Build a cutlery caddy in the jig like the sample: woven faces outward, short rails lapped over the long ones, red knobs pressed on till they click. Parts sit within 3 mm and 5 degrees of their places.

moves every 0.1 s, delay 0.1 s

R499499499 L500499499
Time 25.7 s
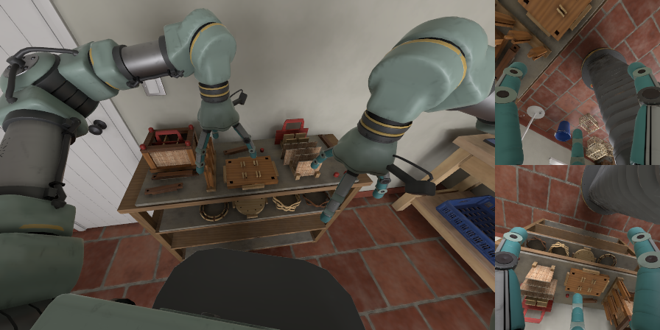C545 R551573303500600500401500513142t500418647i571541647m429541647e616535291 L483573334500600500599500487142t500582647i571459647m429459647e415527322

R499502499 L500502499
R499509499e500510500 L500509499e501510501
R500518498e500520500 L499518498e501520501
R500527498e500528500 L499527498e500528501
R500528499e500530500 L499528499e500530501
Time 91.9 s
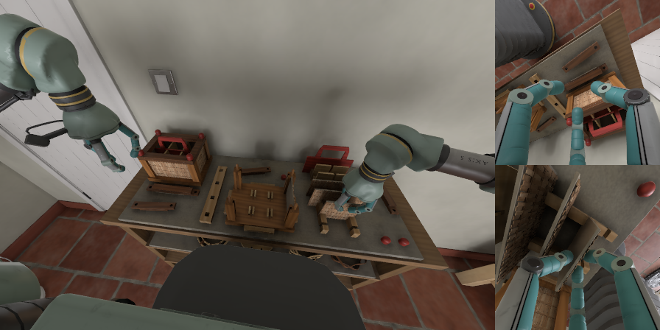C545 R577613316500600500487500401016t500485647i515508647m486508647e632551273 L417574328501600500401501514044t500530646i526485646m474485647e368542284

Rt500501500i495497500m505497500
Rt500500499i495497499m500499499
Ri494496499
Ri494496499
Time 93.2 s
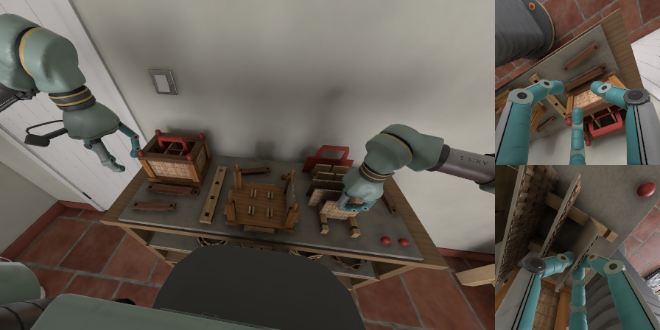C545 R577613316500600500487500401001t500488646i505505645m495505644e632551273 L417574328501600500401501514044t500530646i526485646m474485647e368542284

R500482499
R499465499
R497452499500501500500
R489442501500506501500
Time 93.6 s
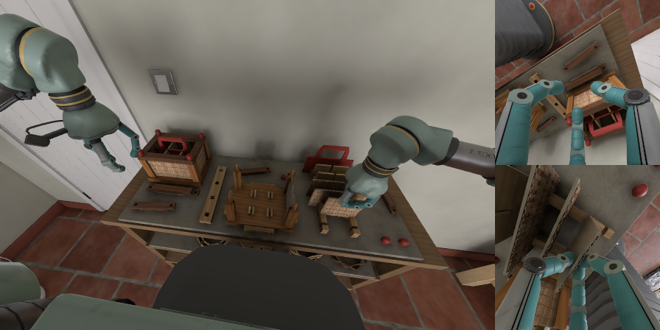C545 R576607316500600500487500401001t500488646i505505645m495505644e632548273 L417574328501600500401501514044t500530646i526485646m474485647e368542284

R479439503500512501500
R463444506500520502500
R450451508499526503500
R438462510499532504500
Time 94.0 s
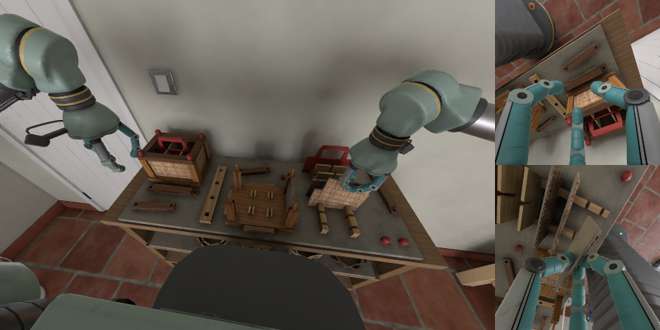C545 R568587318498600500472500404001t500488646i505505645m495505644e628539278 L417574328501600500401501514044t500530646i526485646m474485647e368542285

R431470511499536504500
R425478511499539505500
R423483512498541505500
R422485512497542506500
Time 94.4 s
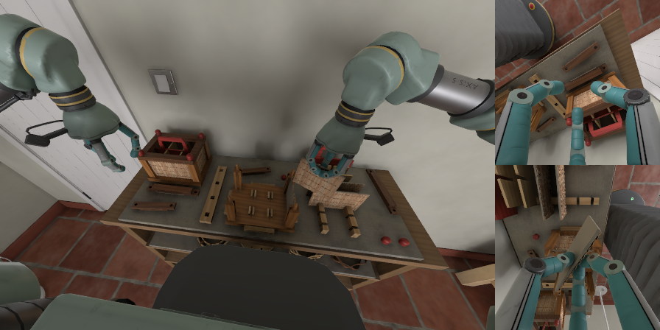C545 R545577322494600501435497424001t500488646i505505645m495505644e614535293 L417574328501600500401501514044t500530646i526485646m474485647e368542284

R422486513497542505500
R422485513497542506500
R423485512496542505500
R428487511496540506500
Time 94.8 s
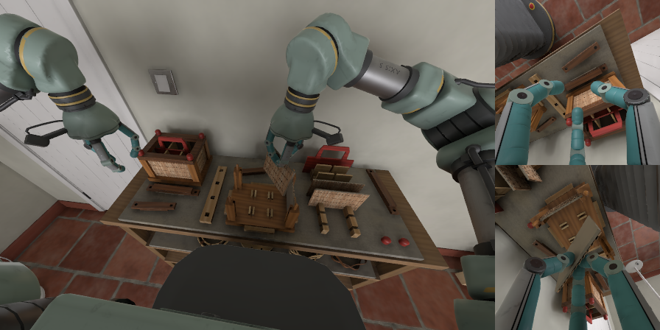C545 R518573327489599501407490464001t500488646i505505645m495505644e592535307 L417574327501600500401501514044t500530646i526485646m474485647e368542284

R434491510496536505500
R447499508497529505500
R460507506497522504500
R477512503499513502500
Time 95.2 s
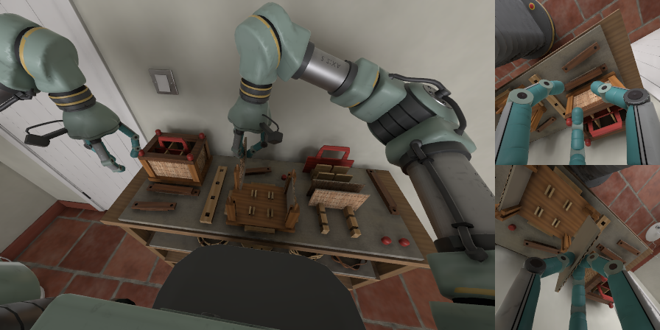C545 R496571331484599502401484504001t500488646i505505645m495505644e571536314 L417574327501600500401501514044t500530646i526485646m474485647e368542284

R489514500499507501500
R498509499e496512502
hold
R501500498
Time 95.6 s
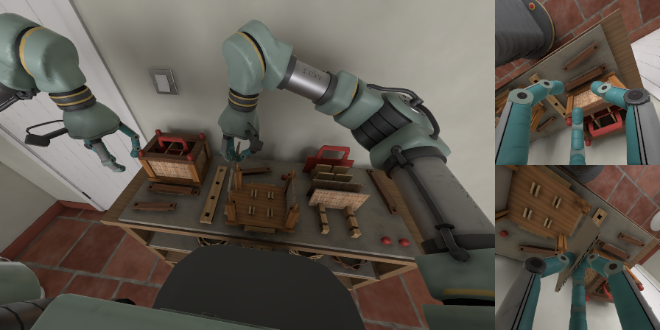C545 R491575331483599502402483513001t500488646i505505645m495505644e566540315 L417574327501600500401501514044t500530646i526485646m474485647e368542284

hold
hold
R501500499501500500500
R502502499502499500500
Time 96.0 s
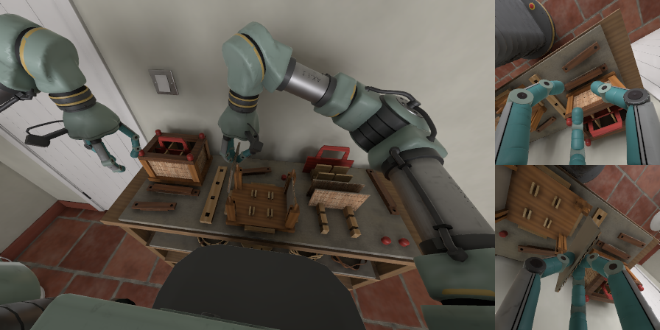C545 R491576331483599502402483513001t500488646i505505645m495505644e565542316 L417574327501600500401501514044t500530646i526485646m474485647e368542284

R502507498503499500500
R502511496504499500500
R501514496504500500500
R501513497503500500500
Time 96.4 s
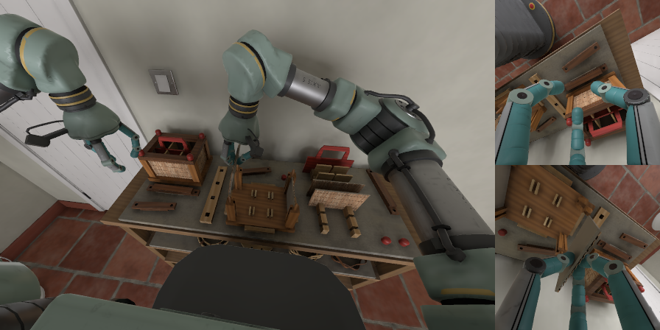C545 R491578331483598505402483511001t500488646i505505645m495505644e566543316 L417574327501600500401501514044t500530646i526485646m474485647e368542284

R501510498502500500500
R501507498502500500500
R501506497
R501505497502500500500
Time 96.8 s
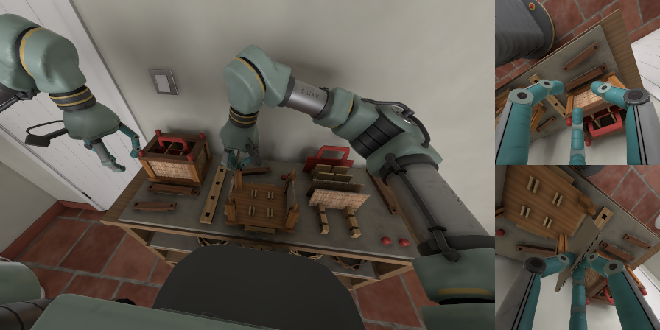C545 R491582331483598508402482511001t500488646i505505645m495505644e567546316 L417574327501600500401501514044t500530646i526485646m474485647e368542284

R503503498501498500500
R504501499501497500500
R505500498500495500500
R504500498500495500500
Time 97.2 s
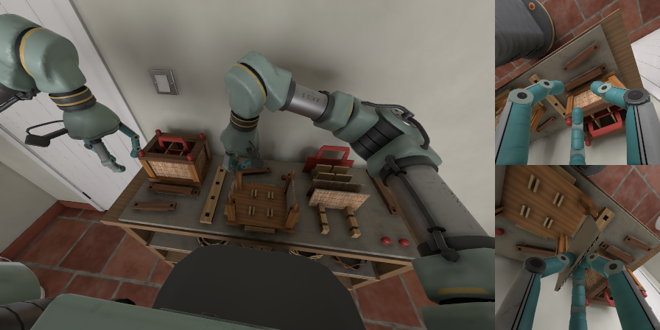C545 R492584331483598509402482509001t500488646i505505645m495505644e568547316 L417574327501600500401501514044t500530646i526485646m474485647e368542284

R502500497499497499500
R499500497499501499500
R498500498498503499500
R498500500497504499500
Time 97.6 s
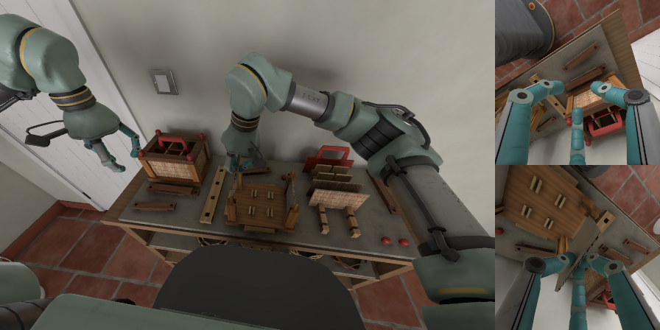C545 R492584330484598507402483507001t500488646i505505645m495505644e568547316 L417574327501600500401501514044t500530646i526485646m474485647e368542284

R500500500497504499500
R502500500498505499500
R503500500498506499500m531480469
R501500500498506497500
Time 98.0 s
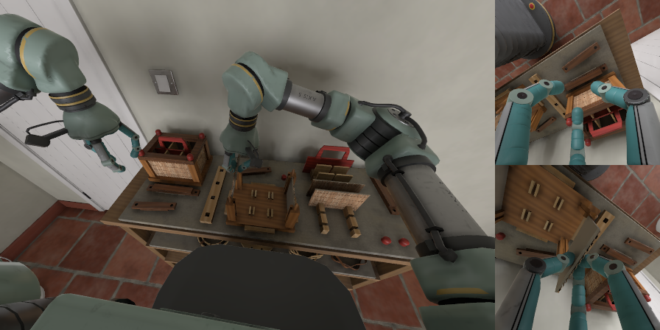C545 R492585330485599505402485512001t500488646i505505645m495505644e567547316 L417574327501600500401501514044t500530646i526485646m474485647e368542284

R497501501498503494500t500530479
R492501501498499491500
R490503501498497490500
R490504502498497490500
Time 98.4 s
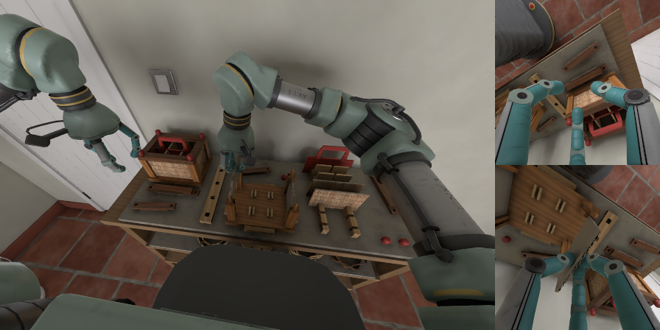C545 R490586331493600503401492515001t500488646i505505645m495505644e563545316 L417574327501600500401501514044t500530646i526485646m474485647e368542284

R494503501
R498501500
R501500499500500499500
hold
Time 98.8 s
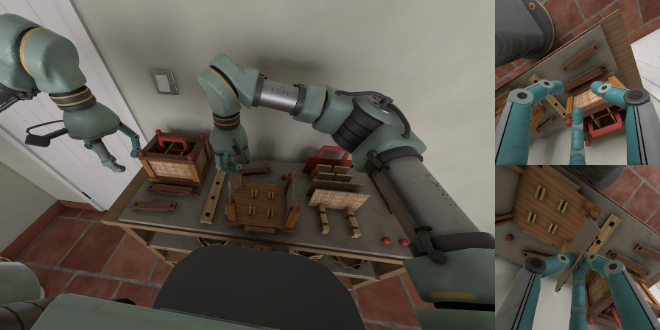C545 R489587332500600501401500513001t500488646i505505645m495505644e556541316 L417574327501600500401501514044t500530646i526485646m474485647e369542284

hold
R500503498
R500510498
R501522498
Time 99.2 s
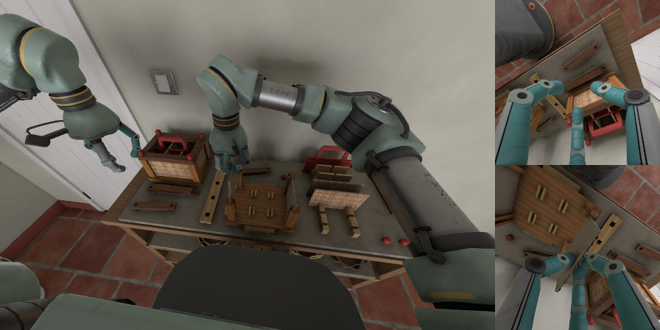C545 R488588332500600501401500513001t500488646i505505645m495505644e556542316 L417574327501600500401501514044t500530646i526485646m474485647e368542284

R502531499
R502537499
R501538498
R500533498
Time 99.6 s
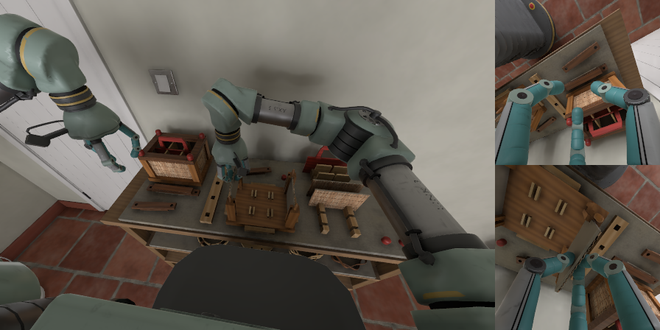C545 R489599332500600501401500513001t500488646i505505645m495505644e556548317 L417574327501600500401501514044t500530646i526485646m474485647e368542284

R501527498
R501518499
R501512499
hold
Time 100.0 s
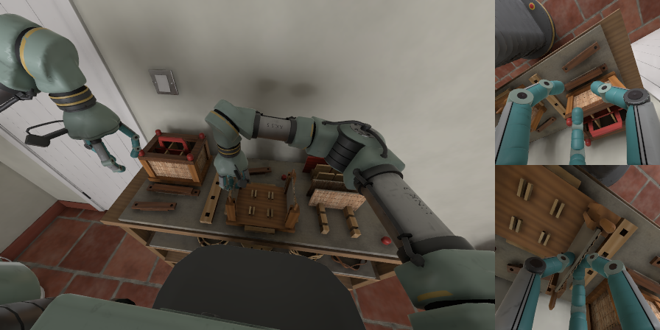C545 R489608332500600501401500513001t500488646i505505645m495505644e557556317 L417574327501600500401501514044t500530646i526485646m474485647e368542284

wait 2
Rt500524485i475484477m525484478
Rt500509496i490494494m510494494
Rt500499500i501500500m499500500
R501500498t500498500i501501500m498501500
Rt500497500i502501500m497501500
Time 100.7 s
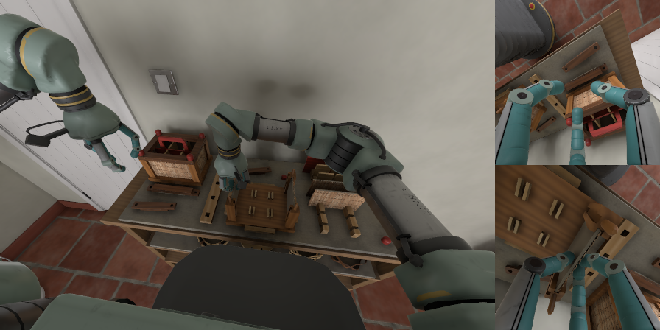C545 R488609332500600501401500513005t500486647i506506646m494506645e557557317 L417574327501600500401501514044t500530646i526485646m474485647e368542284

Rt500497499i503501499m497502499
R501499499t500491500i510504501m491504501
Ri510504501m491504502
Rt500496500i509504501m492503502
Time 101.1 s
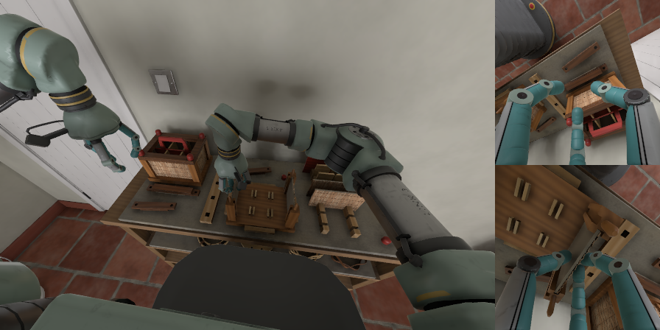C545 R488609332500600501401500513017t500480646i512508646m488509645e557557317 L417574327501600500401501514044t500530646i526485646m474485647e368542284

Rm495501501
hold
Rt500501500
hold
Ri501500500
hold
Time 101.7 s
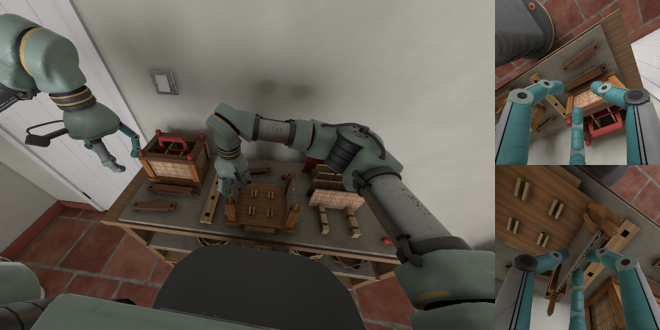C545 R488609332500600501401500513027t500478646i519511646m482511646e557557317 L417574327501600500401501514044t500530646i526485646m474485647e368542284

hold
R501491499t500502499i498498499m503499499
R502483499t500505498i493496497m507496497
R506470498500497500500t500501500i499499500m502499500
R514463497500493500500t500504499i496497498m505497498
R531464497500485500500t500498502i503502502m496502502
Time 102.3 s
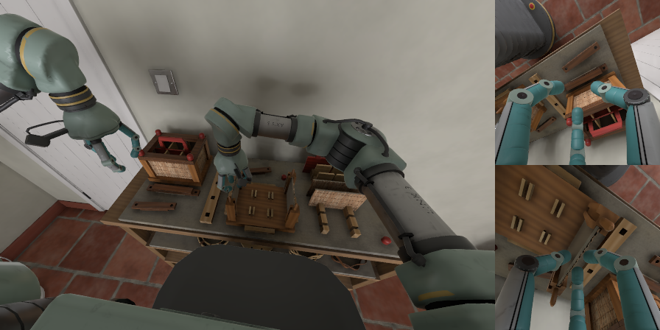C545 R489605332500600501401500512019t500481645i515509645m486508645e557554317 L417574327501600500401501514044t500530646i526485646m474485647e368542284

R549472496500476500500t500498501e545479495
R567485495499468500500i503502502e563488490
R577494495499462500500
R582500495499459500500
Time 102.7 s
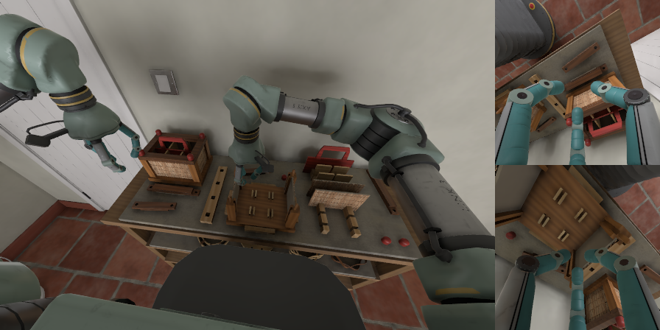C545 R503595331500600501401500488024t500480646i517510646m483510646e571546315 L417574327501600500401501514044t500530646i526485646m474485647e369542284

R583502494500458499500
R583502493500458499500
R583502493500458499500
R582501494499458500500
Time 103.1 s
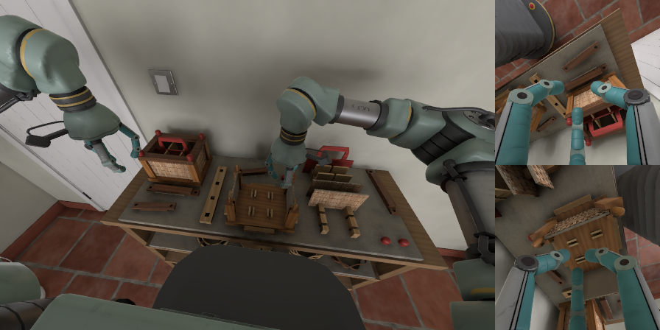C545 R530596330500600501417500444025t500479646i518510647m482510647e596543306 L417574327501600500401501514044t500530646i526485646m474485647e368542284

R582502494499459500500
R580503494499460500500
R576507495500461499500
R564514495500467499500
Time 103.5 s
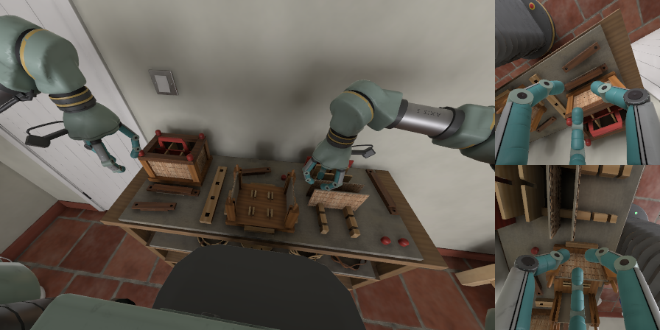C545 R558597328499600500453500412025t500479646i518510647m482510647e618540291 L417574328501600500401501514044t500530646i526485646m474485647e368542284

R550523496500474499500
R531532497500484500500
R516537498500491500500
R505533499
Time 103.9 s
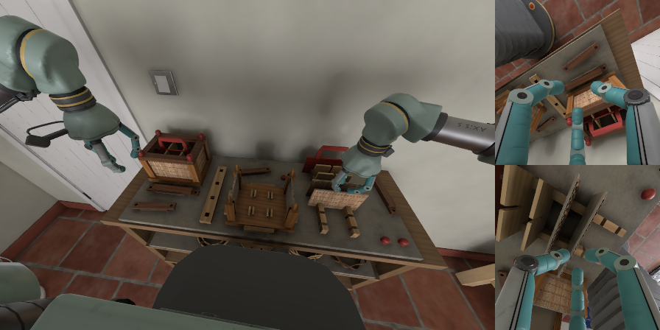C545 R576604327500600500485500401025t500479646i518510647m482510647e628542279 L417574328501600500401501514044t500530646i526485646m474485647e367542284

R501524499
R500512499
hold
hold
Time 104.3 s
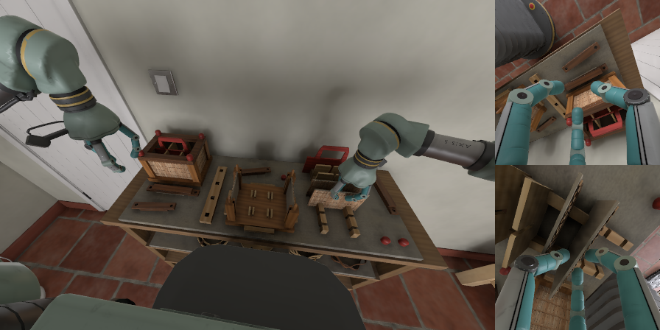C545 R578614327500600499488499401025t500479646i518510647m482510647e629548279 L417575328501600500401501514044t500530646i526485646m474485647e368542284

hold
hold
Rt500505500i496497500m504498500
hold
Rt500505500i496497500m505497500
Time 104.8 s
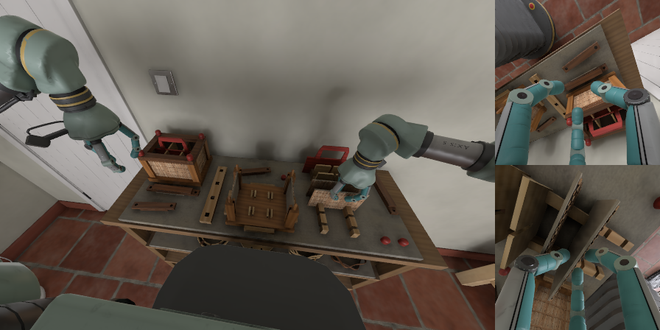C545 R578614327500600500488500401024t500480647i517510647m483510647e629548279 L417574328501600500401501514044t500530646i526485646m474485647e368542284

Rt500505500i495497500m505497500
Rt500505500i495498500m505497500
Rt500505500i495498500m505497500
Rt500499500i495497500m501499500
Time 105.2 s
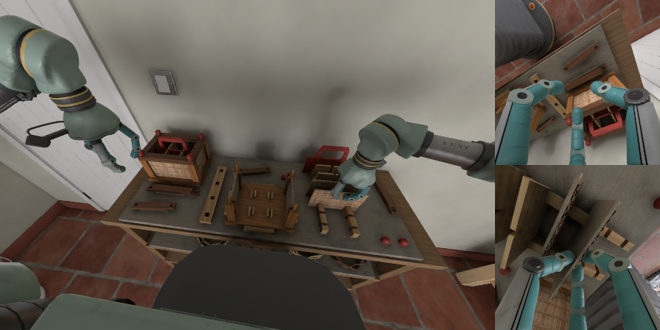C545 R578614327500600500488500401012t500486647i512507647m488507647e629548279 L417574328501600500401501514044t500530646i526485646m474485647e368542284

Ri495496499
R501500499t500499499i494496499
Rt500503499i498498499m502498499
Rt500515493i485490489m517490489
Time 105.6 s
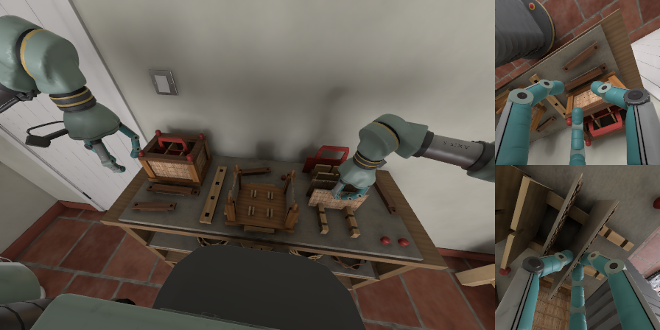C545 R578614327500600500488500401009t500484647i508505647m489506647e629548279 L417574328501600500401501514044t500530646i526485646m474485647e368542284

Rt500526485i473483476m530483476
Rt500532478i466478464m535479466
Ri468479466
Ri468479466
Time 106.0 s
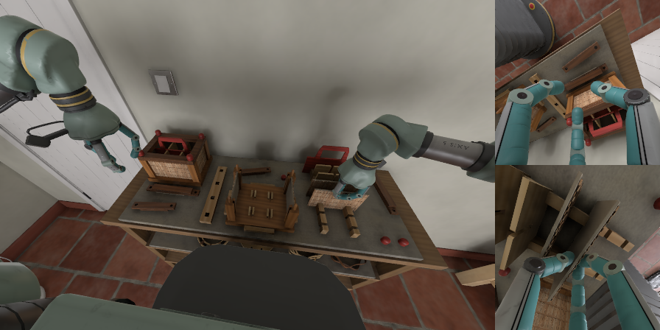C545 R578614327500600500488500401002t500487646i504505645m495505645e629548279 L417574328501600500401501514044t500530646i526485646m474485647e368542284

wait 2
R500491499
R500481499
R500464499
R498450498
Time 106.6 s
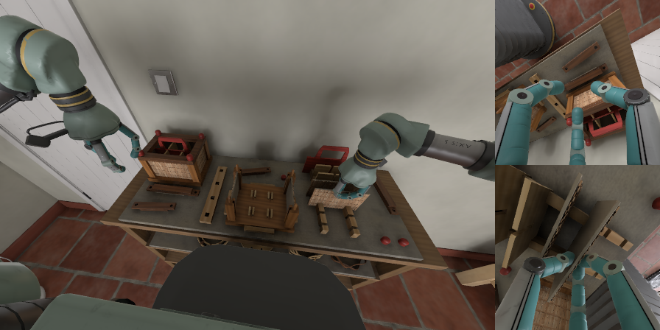C545 R578612327500600500488500401001t500488646i504505645m495505645e629547278 L417574328501600500401501514044t500530646i526485646m474485647e368542284

R492440497
R482437496499500500500
R468441493497500500500
R455449491496500500500
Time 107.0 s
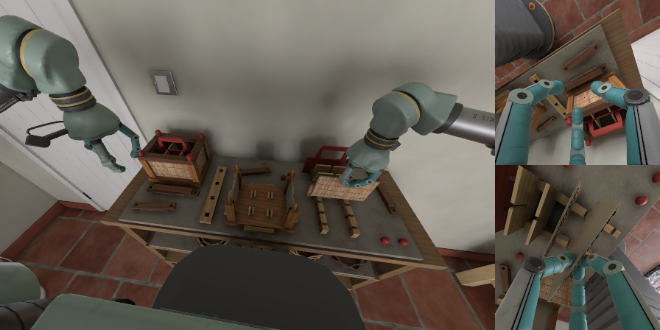C545 R575594327500600500487500401001t500488646i504505645m495505645e627537279 L417574328501600500401501514044t500530646i526485646m474485647e367542284

R445459489495500500500
R439467488495500501500
R435475487495500501500
R433480487495500501500
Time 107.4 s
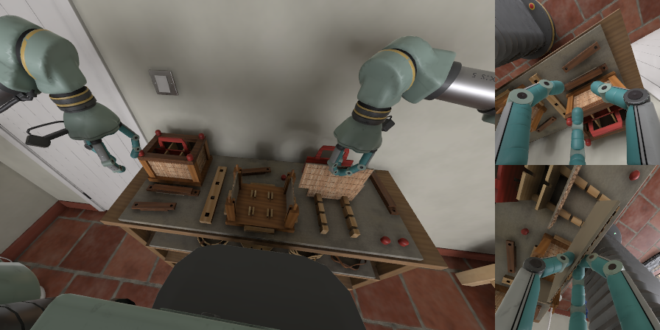C545 R559579324500600495488495401001t500488646i504505645m495505645e617528288 L417575328501600500401501514044t500530646i526485646m474485647e368542284

R433484487495500501500
R432486487495500501500
R433487486495500501500
R434490486495500501500
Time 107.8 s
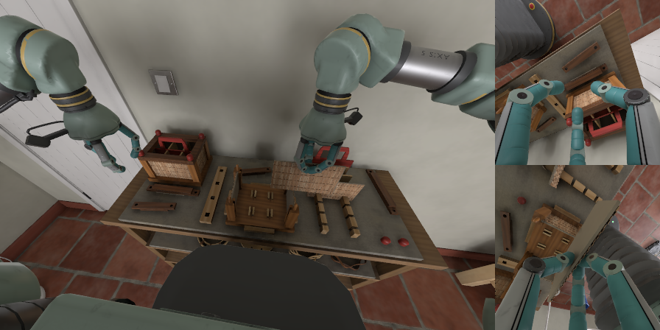C545 R536573319499599489488489401001t500488646i504505645m495505645e601524299 L417575328501600500401501514044t500530646i526485646m474485647e368542284

R442497488496500501500
R453506490497501501500
R471512493498501501500
R486514495
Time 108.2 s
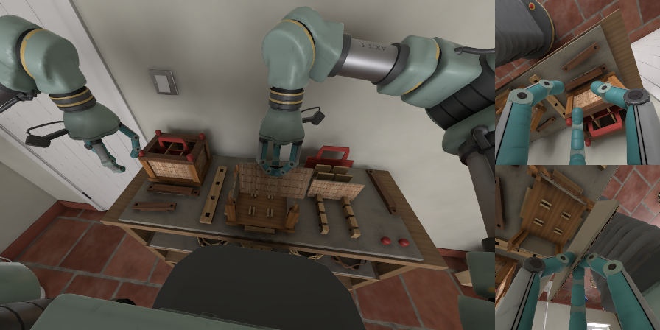C545 R515572315499599484488484402001t500488646i504505645m495505645e583524308 L417575327501600500401501514044t500530646i526485646m474485647e368542284

hold
R501504498
hold
R501499499
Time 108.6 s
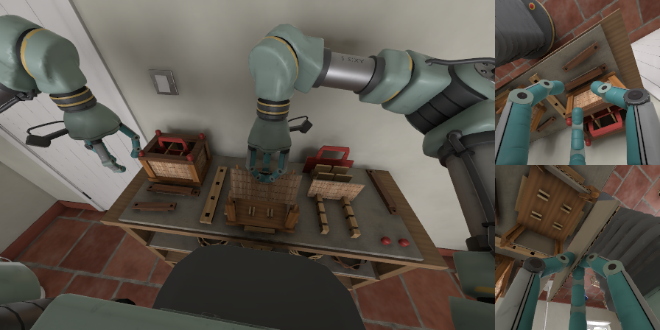C545 R511576314498598483487483402001t500488646i504505645m495505645e580527310 L417574327501600500401501514044t500530646i526485646m474485647e368542284

hold
L501499499
R501500499500499500500
R502502499
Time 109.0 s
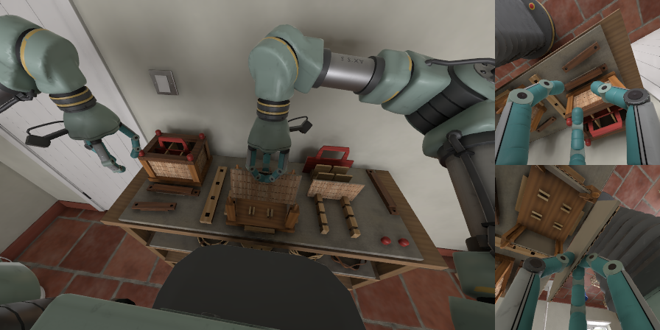C545 R511576315498598483487483402001t500488646i504505645m495505645e580527310 L417575327501600500401501514044t500530646i526485646m474485647e368542284

R503507499501498502500
R503511498501499503500
R502513498
R501513498500500502500
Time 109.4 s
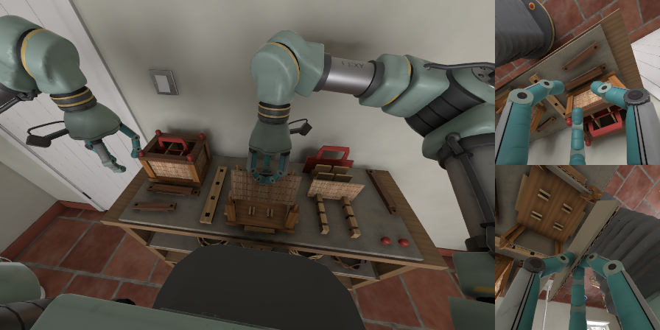C545 R511578315497599483489483402001t500488646i504505645m495505645e582529310 L417575328501600500401501514044t500530646i526485646m474485647e368542284

R501510499
R501508499
R502505498500500501500
R502504498
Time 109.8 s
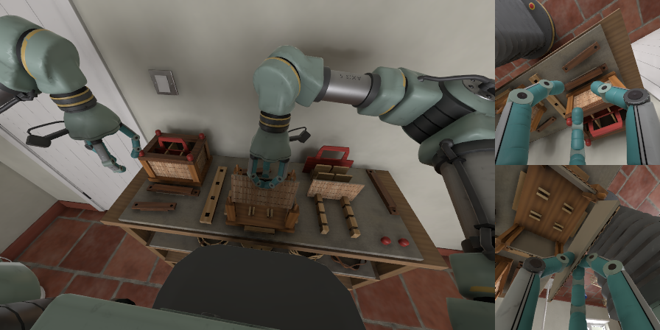C545 R511582315495598483489483402001t500488646i504505645m495505645e583532310 L417575328501600500401501514044t500530646i526485646m474485647e368542284

R502503500500499501500
R501502501500498501500
R501501502500496500500
R502500502501496500500
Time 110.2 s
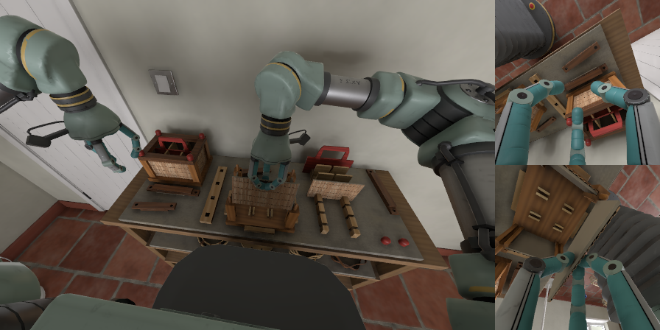C545 R512584315494598483490483402001t500488646i504505645m495505645e583534310 L417575328501600500401501514044t500530646i526485646m474485647e368542284

R503500500501498500500
R503500497501501500500
R502500496501502499500i468479466
R500500496502502498500
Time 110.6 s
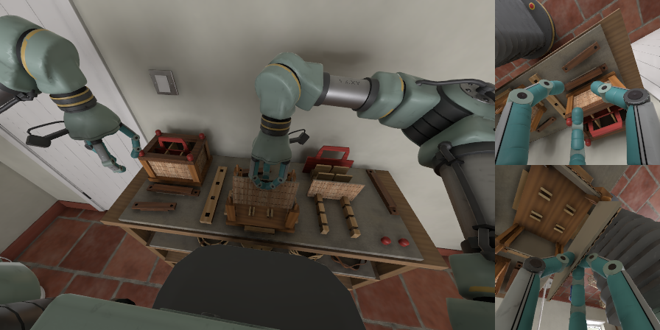C545 R512584316495598483493483402001t500488646i504505645m495505645e584534310 L417575328501600500401501514044t500530646i526485646m474485647e368542284

R500500498501503498500
R500500499501504498500
R500500500501504498500
R500500499503504498500
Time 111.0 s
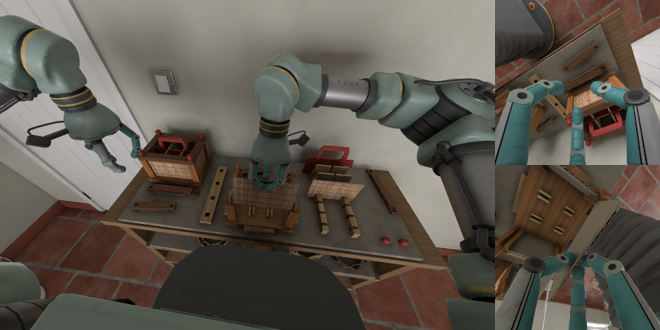C545 R512585315496599485489485402001t500488646i504505645m495505645e583533311 L417575328501600500401501514044t500530646i526485646m474485647e368542284

R499500495506502498500
R498501490509500498500
R498503487511498498500
R498505487511498498500
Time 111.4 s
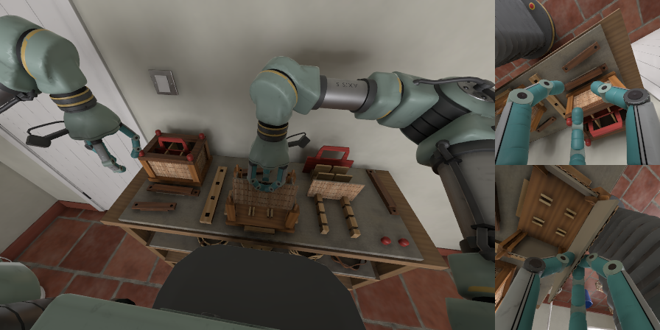C545 R511586314498600490486490401001t500488646i504505645m495505645e582532311 L417575328501600500401501514044t500530646i526485646m474485647e368542284

hold
hold
hold
hold
